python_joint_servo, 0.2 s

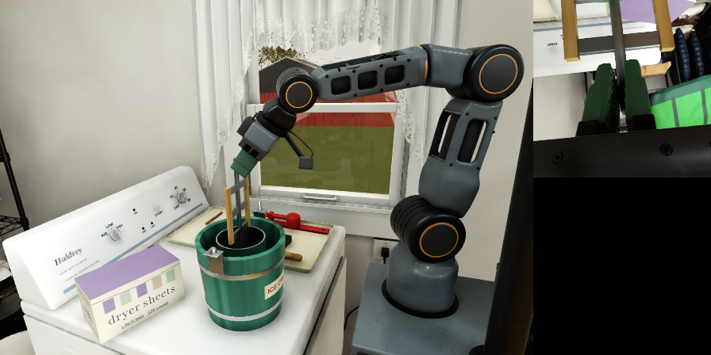R joints -24 -20 118 -12 46 20, 439 126 342, 59 10 -80, -16 99 1, 9. Torso joints 548. Base. Camera 138 698 525, 38 -87 -31, -92 -39 -4
arm.servo_j([-0.412, -0.354, 2.057, -0.208, 0.800, 0.346])
arm.gripper.move(0.009)
torso.move(0.548)
base.move(0.000, 0.000, 0.000)

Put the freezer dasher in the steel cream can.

arm.servo_j([-0.414, -0.346, 2.110, -0.226, 0.749, 0.367])
arm.gripper.move(0.000)
